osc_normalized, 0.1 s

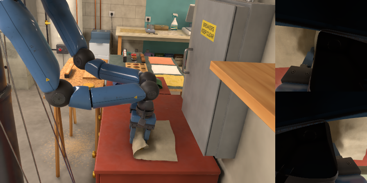R 498 -133 943, -12 0 -99, 99 0 -12, 45. L 499 -26 942, -13 0 -99, -99 1 13, 45. Base. Camera 417 -979 1530, 7 91 -40, 100 -5 6

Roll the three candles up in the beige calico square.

[-0.003, 0.003, 0.011, -0.003, 0.067, 0.003, 0.19, -0.005, 0.000, 0.012, 0.001, 0.066, 0.004, 0.20, 0.000, 0.000, 0.000]
